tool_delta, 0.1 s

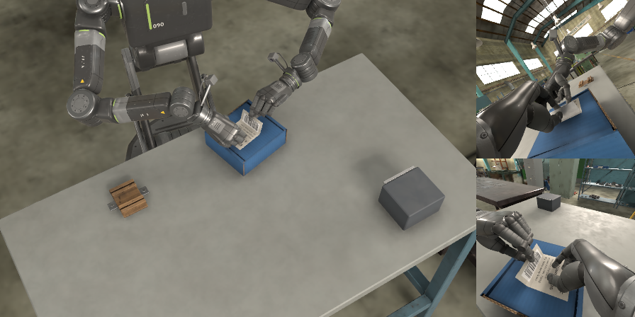R -14 1554 1210, 41 83 39, 70 -1 -71, 4, tips 16 33 124, 16 60 125, 6 44 74, -10 40 66, -21 39 59. L 27 1533 1252, -49 74 -46, 49 67 56, 0, tips 16 -39 122, 17 -54 123, 6 -45 63, -10 -43 56, -22 -42 51. Base. Camera 1634, -1 81 58, 100 1 0

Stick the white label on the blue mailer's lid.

R496499506501499501501t499500500i499502501m500500499r500500501l500500500 L500500500t499502501i499498501m500500502r500500501l501501501 B500500500
